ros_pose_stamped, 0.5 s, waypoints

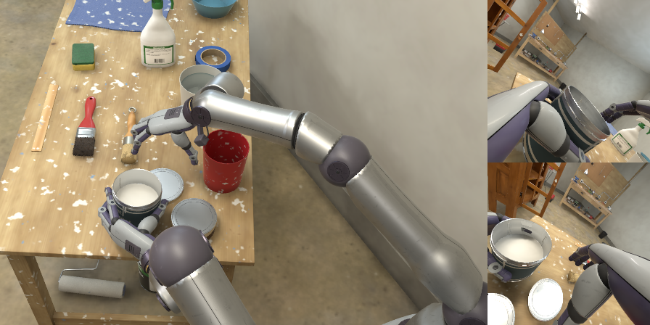R 713 17 146, 1 0 -100, 78 62 1, 106, tips 16 -20 132, 29 122 133, 6 123 134, -18 124 129. L 660 130 109, 75 -64 -17, -66 -75 -9, 106, tips 16 11 136, 29 -117 137, 6 -107 138, -17 -109 135. Camera 27 470 1108, 44 -47 -76, -63 -77 11
right_pose: {position: {x: 0.7128, y: 0.0169, z: 0.1456}, orientation: {x: 0.434, y: 0.901, z: 0.002, w: 0.004}}
right_gripper: {position: 0.1056}
right_thumb: {thumb_x: 0.0164, thumb_y: -0.0198, thumb_z: 0.1316}
right_index: {index_x: 0.0292, index_y: 0.1223, index_z: 0.1326}
right_middle: {middle_x: 0.0055, middle_y: 0.1235, middle_z: 0.1337}
right_ring: {ring_x: -0.0184, ring_y: 0.1237, ring_z: 0.1291}
left_pose: {position: {x: 0.6602, y: 0.1298, z: 0.1092}, orientation: {x: 0.705, y: -0.297, z: 0.613, w: 0.197}}
left_gripper: {position: 0.1056}
left_thumb: {thumb_x: 0.0164, thumb_y: 0.0108, thumb_z: 0.1359}
left_index: {index_x: 0.0286, index_y: -0.1167, index_z: 0.1366}
left_middle: {middle_x: 0.0055, middle_y: -0.1069, middle_z: 0.1384}
left_ring: {ring_x: -0.0170, ring_y: -0.1092, ring_z: 0.1346}

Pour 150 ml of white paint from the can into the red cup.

right_pose: {position: {x: 0.6857, y: -0.0636, z: 0.2260}, orientation: {x: 0.434, y: 0.901, z: 0.002, w: 0.003}}
right_gripper: {position: 0.1053}
right_thumb: {thumb_x: 0.0165, thumb_y: -0.0195, thumb_z: 0.1317}
right_index: {index_x: 0.0290, index_y: 0.1217, index_z: 0.1330}
right_middle: {middle_x: 0.0055, middle_y: 0.1229, middle_z: 0.1339}
right_ring: {ring_x: -0.0182, ring_y: 0.1228, ring_z: 0.1297}
left_pose: {position: {x: 0.6751, y: 0.0587, z: 0.1461}, orientation: {x: 0.691, y: -0.361, z: 0.620, w: 0.096}}
left_gripper: {position: 0.0904}
left_thumb: {thumb_x: 0.0219, thumb_y: -0.0302, thumb_z: 0.1399}
left_index: {index_x: 0.0286, index_y: -0.0997, index_z: 0.1406}
left_middle: {middle_x: 0.0055, middle_y: -0.0881, middle_z: 0.1362}
left_ring: {ring_x: -0.0200, ring_y: -0.1057, ring_z: 0.1349}
